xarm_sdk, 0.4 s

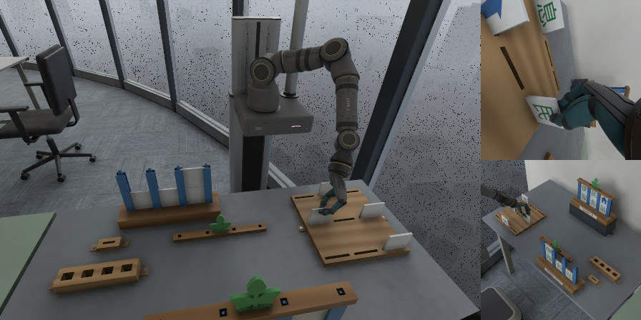R 561 75 74, 1 -54 -84, 100 2 0, 2, tips 13 30 104, 17 44 105, 4 45 105. Base. Camera 1049 -266 625, -81 14 -57, 16 99 2
arm.set_servo_cartesian([561.0, 75.1, 74.5, -179.9, 32.4, 91.1])
arm.set_gripper_position(22)
arm.move_thumb(12.9, 29.5, 104.3)
arm.move_index(17.4, 43.9, 105.4)
arm.move_middle(3.7, 44.6, 104.9)
base.move(0.0, 0.0, 0.0)

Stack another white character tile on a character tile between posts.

arm.set_servo_cartesian([551.3, 20.6, 125.3, -179.9, 32.5, 91.1])
arm.set_gripper_position(0)
arm.move_thumb(13.7, 39.9, 100.9)
arm.move_index(17.4, 34.9, 102.4)
arm.move_middle(3.6, 41.8, 103.8)
